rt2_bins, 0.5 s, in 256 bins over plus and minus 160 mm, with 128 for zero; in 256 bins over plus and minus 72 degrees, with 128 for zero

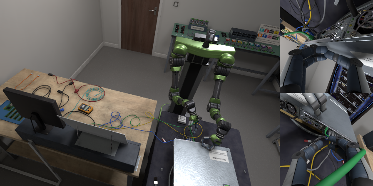R 676 34 942, 91 6 -40, 29 -79 54, 13, tips 0 -17 145, 12 14 146, -12 11 146. L 790 104 947, 32 -72 -62, 72 61 -33, 0, tips 0 4 129, 12 -6 128, -12 -4 131. Base. Camera 1524 -322 2107, -70 -11 -70, -24 97 8

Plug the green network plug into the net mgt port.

0 123 128 125 127 140 128 226 128 128 128 128 128 128 128 128 128 128 128 128 128 128 128 255 128 128 128 128 128 128 128 128 128 128 128 128
